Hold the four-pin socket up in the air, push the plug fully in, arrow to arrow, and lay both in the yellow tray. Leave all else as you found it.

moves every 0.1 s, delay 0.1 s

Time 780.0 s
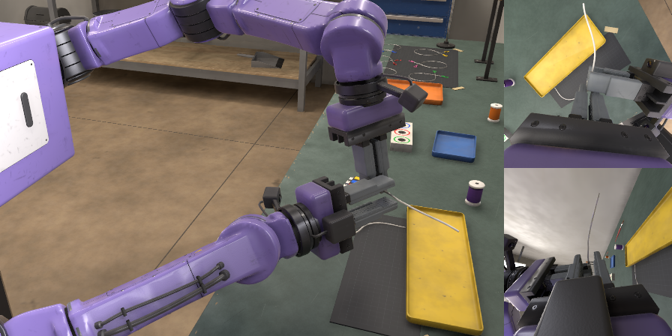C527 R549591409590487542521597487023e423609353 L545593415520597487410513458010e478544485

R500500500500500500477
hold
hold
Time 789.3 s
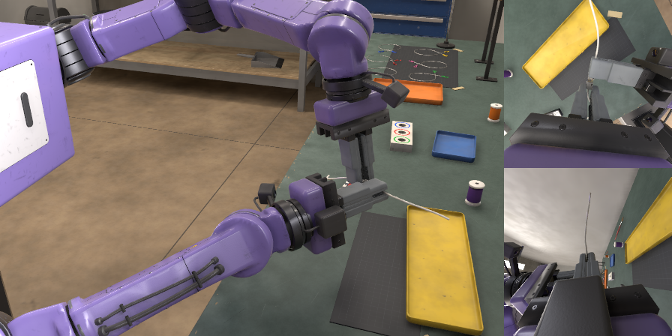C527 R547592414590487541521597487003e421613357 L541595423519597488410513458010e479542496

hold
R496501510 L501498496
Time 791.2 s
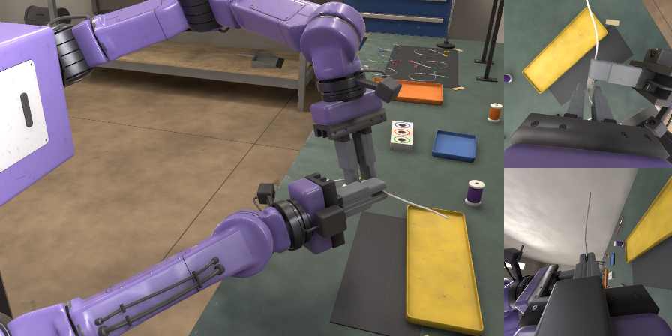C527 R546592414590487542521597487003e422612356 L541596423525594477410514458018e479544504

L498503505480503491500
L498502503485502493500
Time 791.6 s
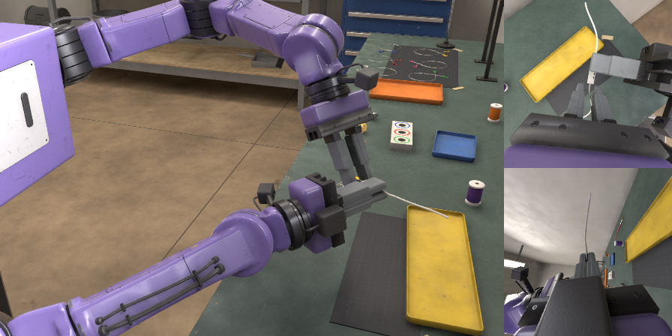C527 R546592414590487542521597487003e422612356 L541597425533584457410514458018e478551519

hold
hold
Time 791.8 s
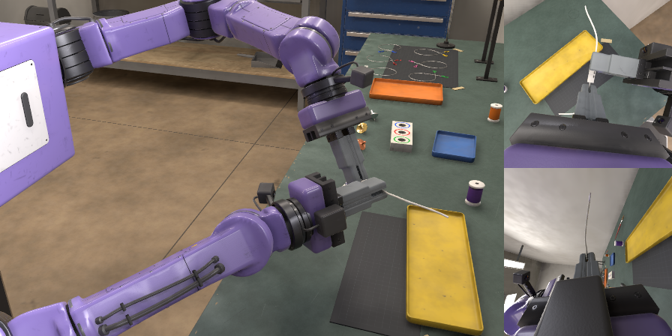C527 R546592414590487542521597487003e422612356 L541597425534582455410514458001e477552521

R500500500500500500526
hold
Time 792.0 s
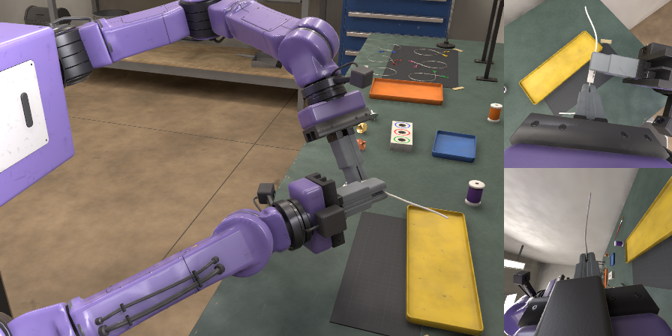C527 R547592414590487542521597487003e422612356 L541597425534582454410514458001e477553521

hold
hold
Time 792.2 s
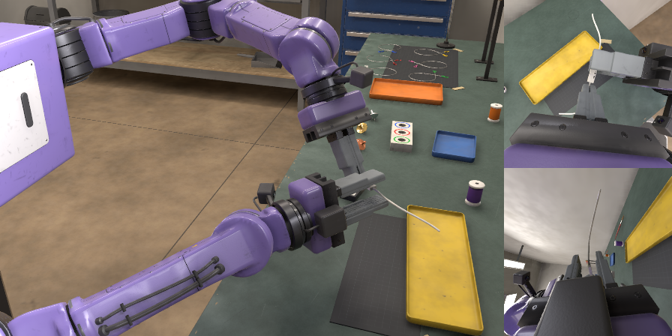C527 R547592414590487542521597487029e422612356 L541597425534582454410514458001e477553521

R497500499
R484502493
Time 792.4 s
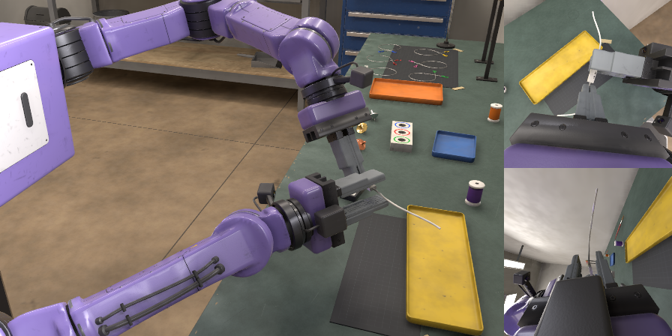C527 R547592414590487542521597487029e422612356 L541597425534582454410514458001e477553521

R469505486 L502500500501501500500
R455507478 L512503501503506497500
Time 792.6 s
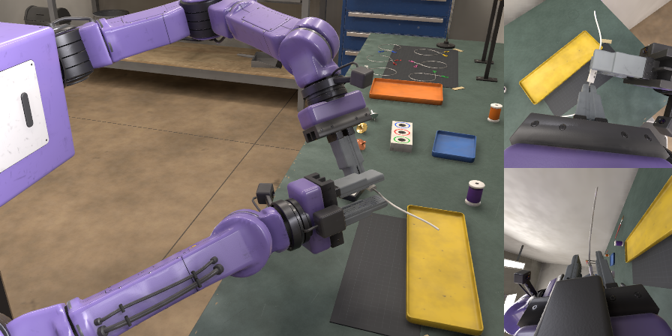C527 R545592414590487542521597487029e421613356 L541597425534582454410514458001e477553521

R447507475 L525506501506512494500
R443508473 L539510502511520489500
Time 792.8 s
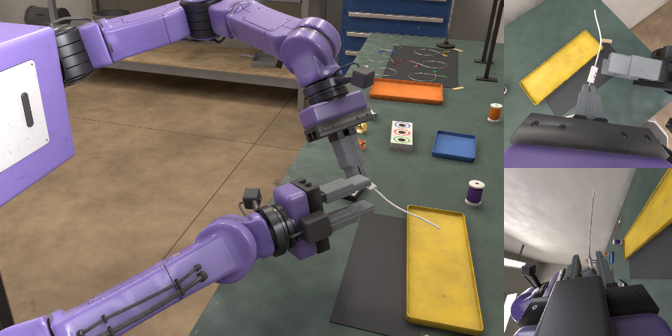C527 R539593411590487542520597487029e415616352 L542597425534583455410514459001e478553520

R444508475 L548512503515527484500
R450508478 L553514503518532481500
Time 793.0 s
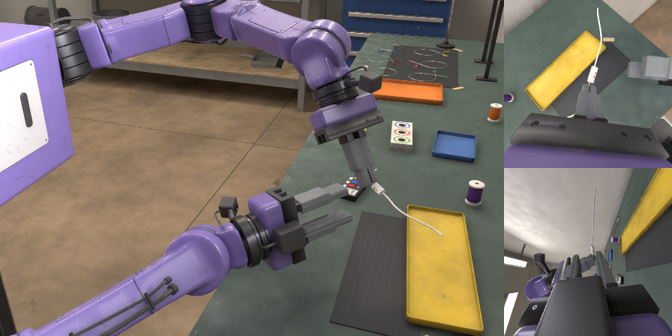C527 R530595406590487542520597487029e408619346 L547598425533583455407520468001e479553517

R459506482 L554515503519535480500
R473503489 L554517504520536481500
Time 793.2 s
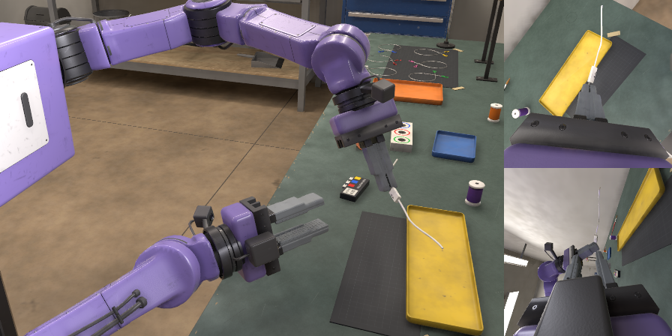C527 R522596402590487542520597487029e400621342 L555601426534584458406531486001e480554512

R486502494 L552520504520535482500
L540524503516529485500
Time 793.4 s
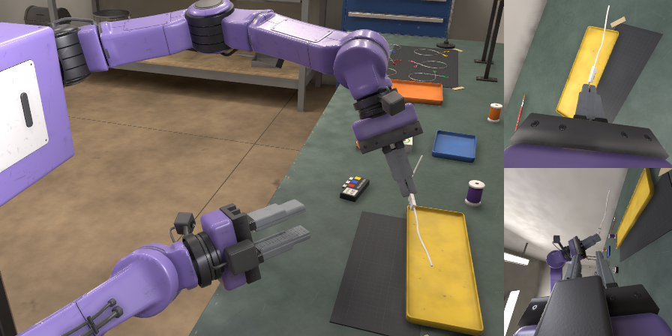C527 R516597400590487542520597487029e394622339 L564603426535585460409541508001e482556504

L526526502512522488500
L513520501
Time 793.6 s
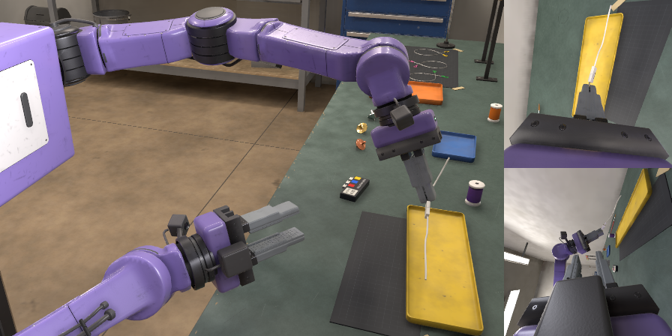C527 R515597400590487542520597487029e393622339 L571607427535586462416547529001e483559495

L505512501504506496500
R499499500
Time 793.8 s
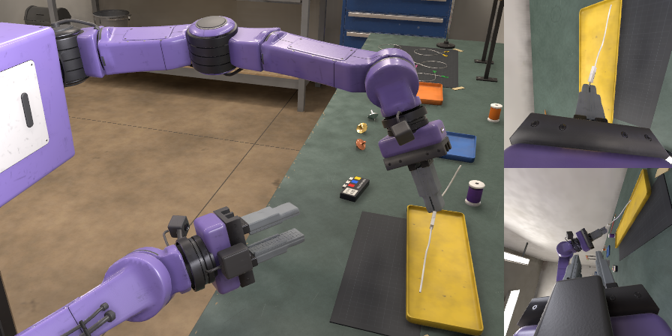C527 R515597399590487542520597487029e393622339 L574611427535586463422549539001e483562491

hold
hold
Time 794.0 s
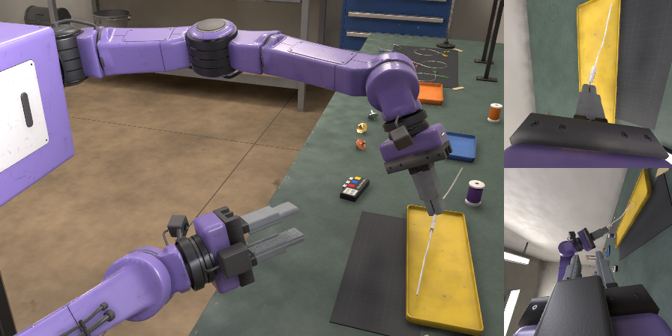C527 R515597399590487542521597487029e393622339 L574612427536586464423549541001e483562491

hold
L500499500
hold
L501505500500496500500
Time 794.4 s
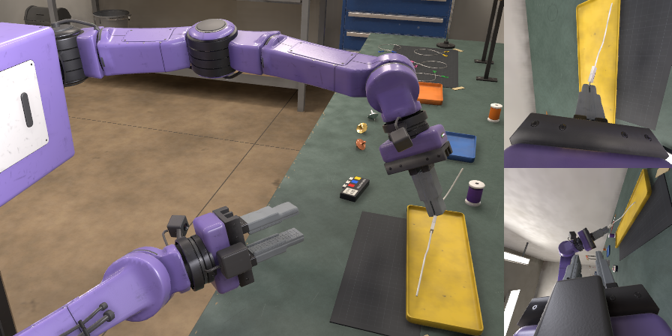C527 R515597399590487542521597487029e393622338 L574612427536586464423549541001e483562491

L502517499500489500500
L502528499500483500500
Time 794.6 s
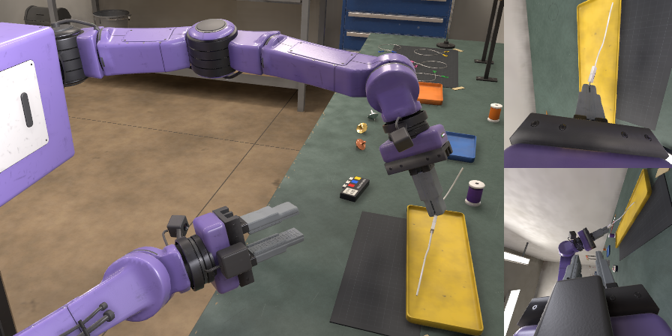C527 R515597399590487542521597487029e393622338 L575612427537586464423550540001e483562491

L502535499500482500500
L501534499499485500500
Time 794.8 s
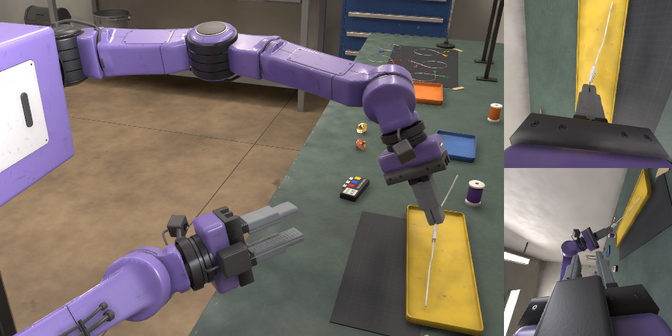C527 R515597399590487542521597487029e393622338 L575617427540586468419549532001e483563490

L500529500
L500520500500495500500
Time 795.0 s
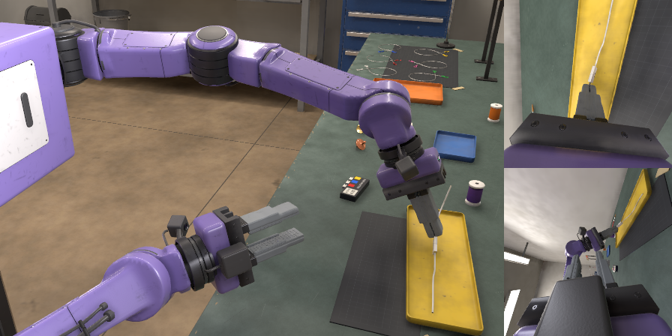C527 R515597399590487542521597487029e393622338 L575623427542586471417549525000e483565489

L500511501
hold
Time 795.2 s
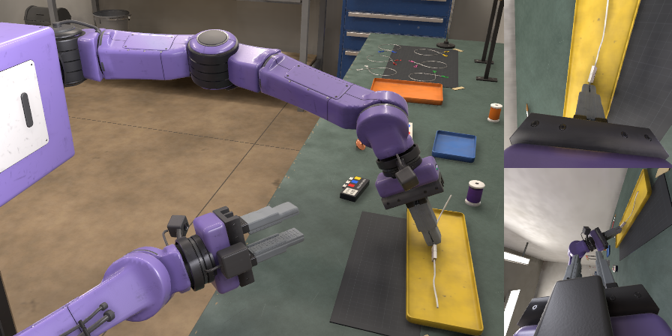C527 R515597399590487542521597487029e393622338 L575626427543586472416549523000e483567489

L500502500
hold
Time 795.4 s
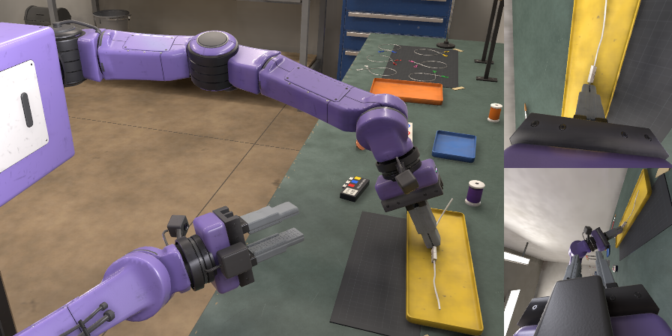C527 R515597399590487542521597487029e393622338 L575627427543586473416549523000e483568489

hold
hold
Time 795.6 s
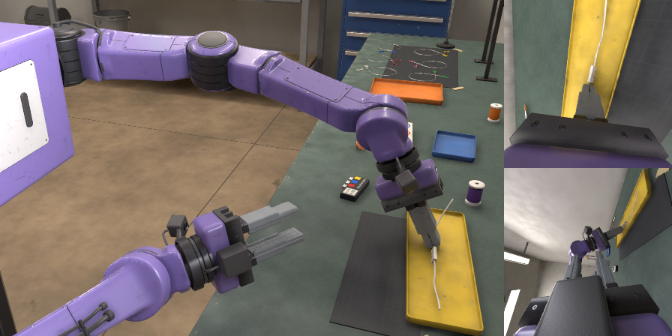C527 R515597399590487542521597487029e393622338 L575627427543586473416549523000e483568489

hold
L500499500500500500512
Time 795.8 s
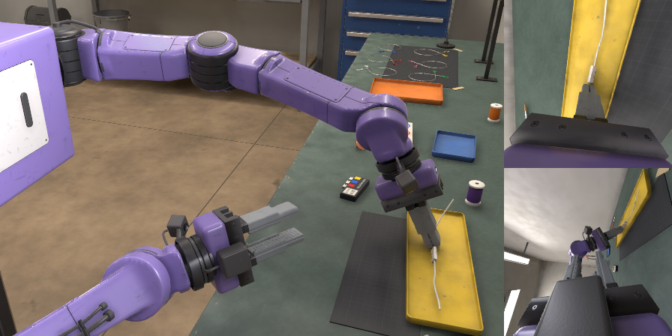C527 R515597399590487542521597487029e393622338 L575627427543586473416549523000e483568489

L499495500500500500525
L496487502
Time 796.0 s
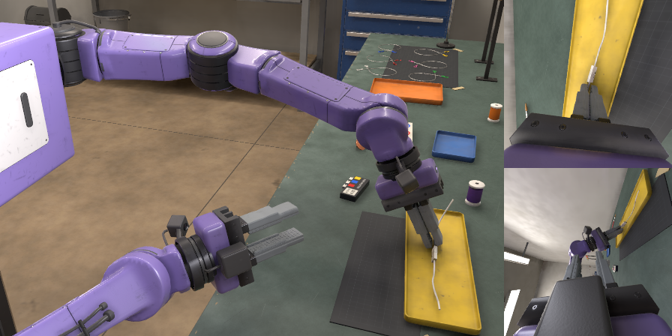C527 R515597399590487542521597487029e393622338 L575625427544586473416550523021e483568489

L494480504
L490464508
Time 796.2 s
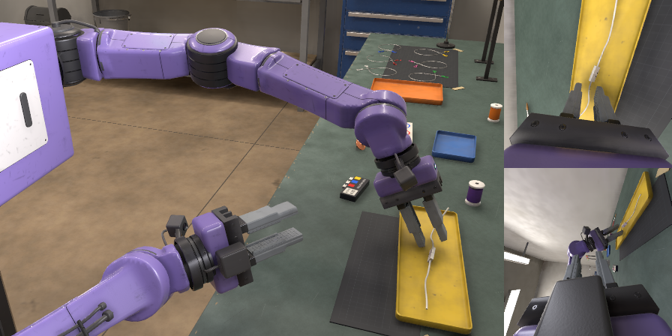C527 R515597399590487542521597487029e393622338 L574624427543586473416549523025e483567489

L484453510
L480448512
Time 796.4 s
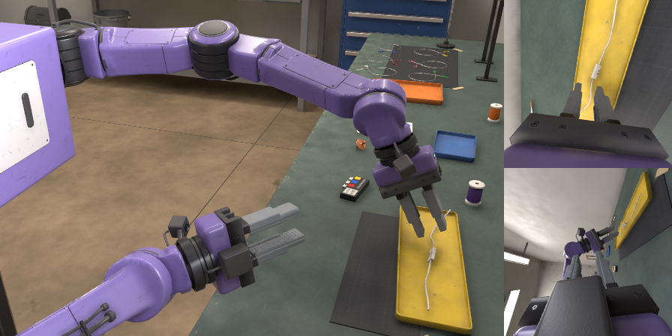C527 R515597399590487542520597487029e393622338 L573619428543586473416549523025e483563493

L480449513
L483456511
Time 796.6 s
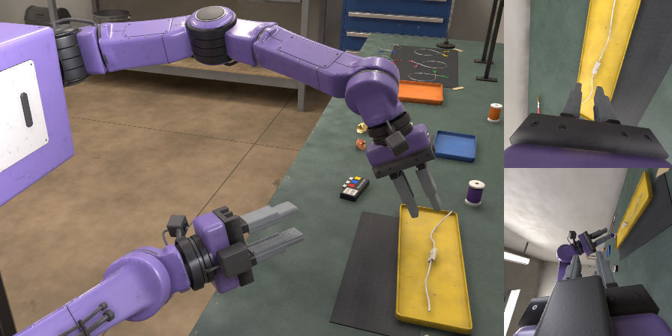C527 R515597399590486542521597487029e393622338 L570610430544586473416550523025e483558498

L486465509
L490477506
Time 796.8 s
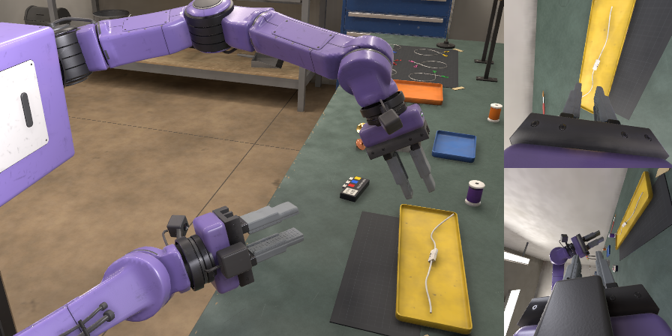C527 R515597399590487542521597487029e393622338 L567603432544586473416550522025e482554503

hold
hold
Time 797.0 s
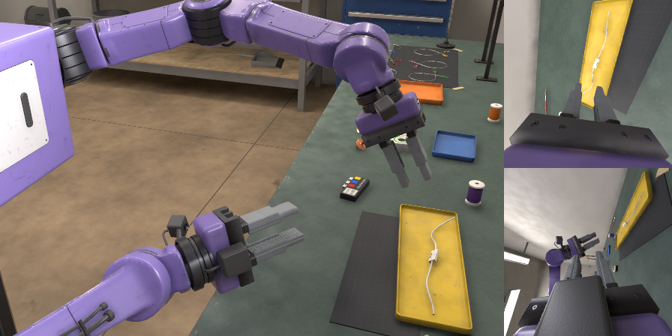C527 R515597399590487542521597487029e393622338 L566600433544586473416550523025e481551505

hold
hold
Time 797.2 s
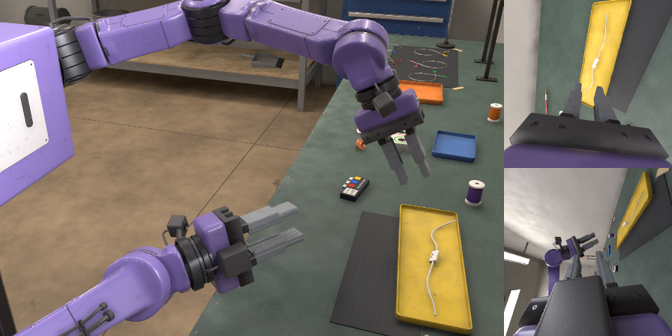C527 R515597399590487542521597487029e393622338 L565599433543586473416549523025e481551506

hold
hold
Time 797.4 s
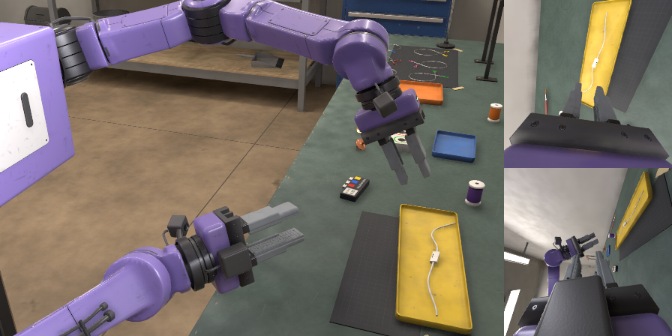C527 R515597399590487542521597487029e393622338 L565599433543586473416549523025e481551506

hold
hold
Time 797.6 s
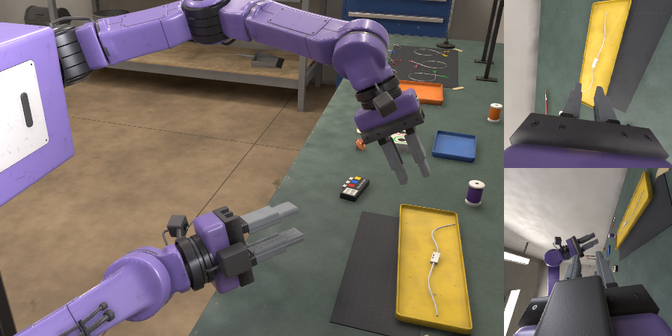C527 R515597399590487542521597487029e393622338 L565599433543586473416549523025e481551506

hold
hold
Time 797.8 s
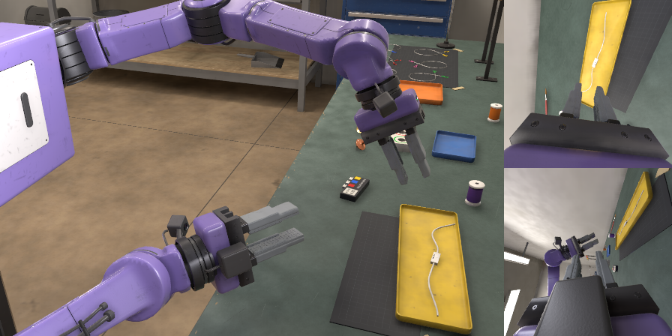C527 R515597399590487542521597487029e393622338 L565599433543586473416549523025e481551506

hold
hold
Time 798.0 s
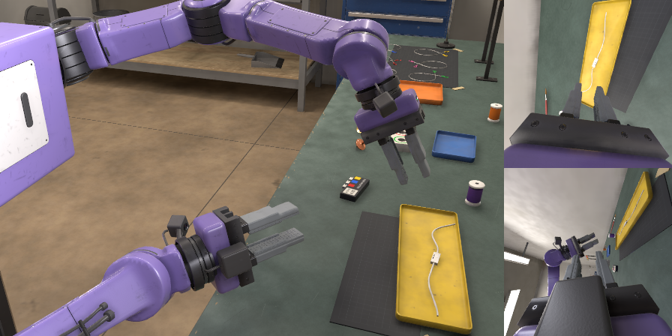C527 R515597399590487542521597487029e393622338 L565599433543586473416549523025e481551506

hold
hold
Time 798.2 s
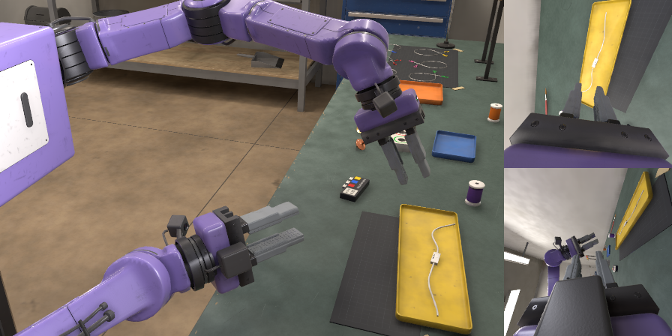C527 R515597399590487542521597487029e393622338 L565599433543586473416549523025e481551506

hold
hold
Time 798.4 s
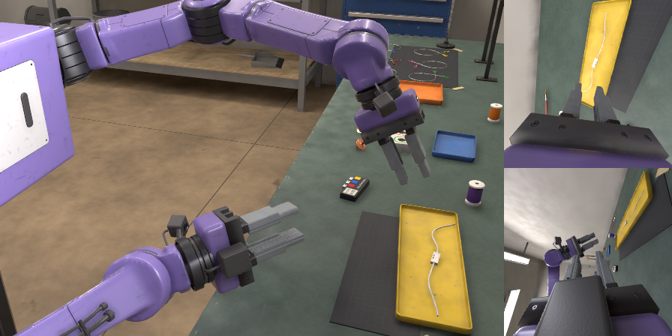C527 R515597399590487542521597487029e393622338 L565599433543586473416549523025e481551506

hold
hold
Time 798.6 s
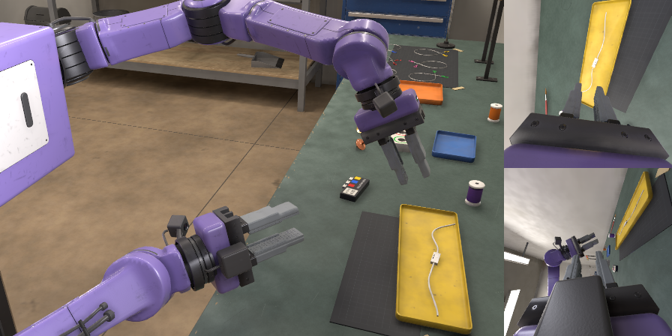C527 R515597399590487542521597487029e393622338 L565599433543586473416549523025e481551506

done
